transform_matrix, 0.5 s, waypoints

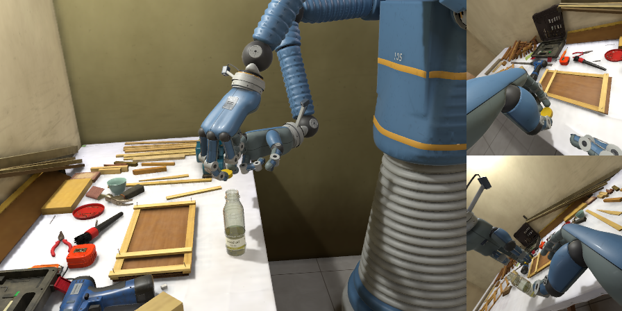R 682 197 156, 33 92 -23, 94 -34 1, 80, tips 27 22 198, 42 128 200, 11 128 199, -18 65 107. L 771 290 190, -3 -11 -99, -72 -68 10, 27, tips 26 -46 198, 42 -99 200, 10 -99 199, -19 -69 90. Camera 848 1406 632, -9 -94 -34, -99 12 -7
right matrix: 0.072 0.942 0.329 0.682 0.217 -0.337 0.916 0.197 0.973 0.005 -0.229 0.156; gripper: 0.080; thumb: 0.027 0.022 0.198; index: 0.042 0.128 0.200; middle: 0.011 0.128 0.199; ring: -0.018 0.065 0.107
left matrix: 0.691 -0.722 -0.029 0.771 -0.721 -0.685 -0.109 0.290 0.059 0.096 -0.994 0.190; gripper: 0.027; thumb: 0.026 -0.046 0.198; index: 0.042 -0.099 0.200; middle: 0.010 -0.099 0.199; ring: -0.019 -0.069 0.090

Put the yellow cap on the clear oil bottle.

right matrix: 0.055 0.939 0.339 0.731 0.152 -0.343 0.927 0.323 0.987 0.000 -0.161 0.127; gripper: 0.081
left matrix: 0.949 -0.314 -0.015 0.769 -0.311 -0.934 -0.175 0.334 0.041 0.171 -0.984 0.238; gripper: 0.013; thumb: 0.028 -0.056 0.195; index: 0.041 -0.095 0.198; middle: 0.010 -0.094 0.198; ring: -0.018 -0.069 0.090
